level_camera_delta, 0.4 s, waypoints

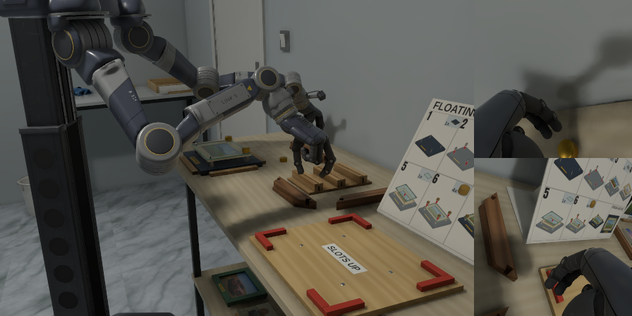R 163 350 1052, 0 100 -1, 90 0 -44, 40, tips 15 19 125, 23 74 125, 6 74 125, -10 41 65, -21 39 60. L 268 426 1690, 0 100 0, -66 0 -75, 36, tips 15 -21 124, 24 -72 125, 6 -72 125, -10 -40 66, -21 -39 60. Base. Camera 463, -1 28 96, 100 5 0

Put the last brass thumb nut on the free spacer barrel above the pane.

R500500500500500500499t500500500i500500500m500500500r500500500l500500500 L501519500500500500490t500495499i500503500m500503499r500500500l500500499 B500500500
